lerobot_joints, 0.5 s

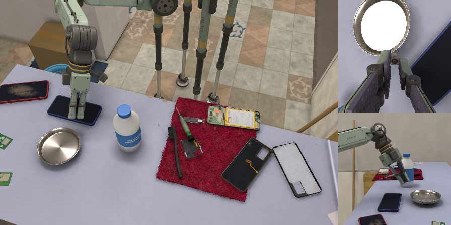R joints 39 102 -75 102 82 -83 95, 810 136 92, 47 11 -88, -43 -84 -33, 11. Torso joints 547. Camera 1046 717 886, -44 -36 -82, -64 76 1
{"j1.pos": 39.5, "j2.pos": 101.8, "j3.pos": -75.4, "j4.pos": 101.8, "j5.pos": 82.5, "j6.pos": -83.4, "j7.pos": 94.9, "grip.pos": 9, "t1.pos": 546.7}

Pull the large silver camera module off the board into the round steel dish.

{"j1.pos": 18.1, "j2.pos": 102.5, "j3.pos": -80.2, "j4.pos": 59.6, "j5.pos": 90.7, "j6.pos": -96.4, "j7.pos": 73.0, "grip.pos": 8, "t1.pos": 546.6}
